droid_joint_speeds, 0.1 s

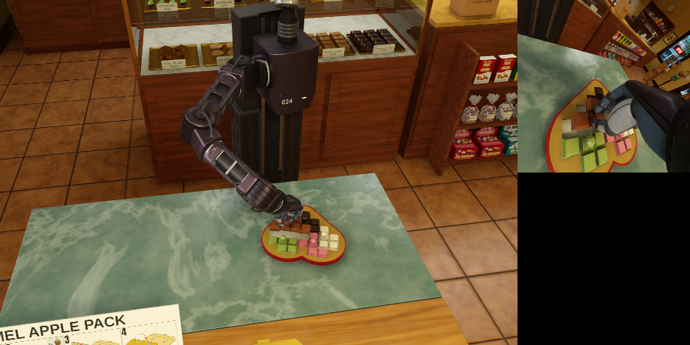R joints 92 48 -109 75 137 -74 -98, 491 -199 64, 0 5 -100, -37 93 4, 10, tips 13 25 105, 20 47 105, 5 49 106, -9 36 47, -18 35 42. Torso joints 646. Camera 1318 -619 1007, -71 29 -64, 38 93 0

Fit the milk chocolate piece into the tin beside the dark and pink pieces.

[-0.14, -0.03, 0.02, -0.08, -0.03, 0.05, -0.10, 1.00, 0.000, 0.000, 0.000, 0.000, 0.000, 0.000, 0.000, 0.000, 0.000, 0.000, 0.000, 0.000, 0.000, 0.000, 0.000, 0.001]
